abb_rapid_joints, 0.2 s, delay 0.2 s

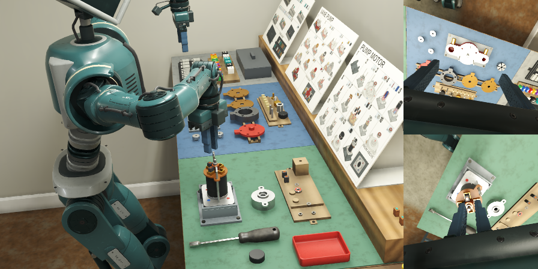R joints 117 65 -111 135 101 -85 116, 319 -232 186, 0 0 -100, 75 67 0, 16. L joints 0 116 18 120 -59 91 -146, 326 349 303, 0 0 -100, 0 100 0, 110. Torso joints 428. Base. Camera 153 -1460 845, 10 89 -45, 98 -15 -8
T_ROB_R: MoveAbsJ [117.3,64.7,-110.6,134.8,100.8,-85.2,115.8], vmax, fine, tool0;
T_ROB_R: g_MoveTo 16.0;
T_ROB_L: MoveAbsJ [-0.2,116.4,17.8,119.8,-58.6,90.8,-145.7], vmax, fine, tool0;
T_ROB_L: g_MoveTo 110.0;
Set_torso [427.9];
Set_base [0.0,0.0,0.0];

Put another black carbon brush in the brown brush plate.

T_ROB_R: MoveAbsJ [110.5,55.1,-110.7,120.2,98.1,-81.1,97.4], vmax, fine, tool0;
Set_base [-0.1,-0.2,0.0];
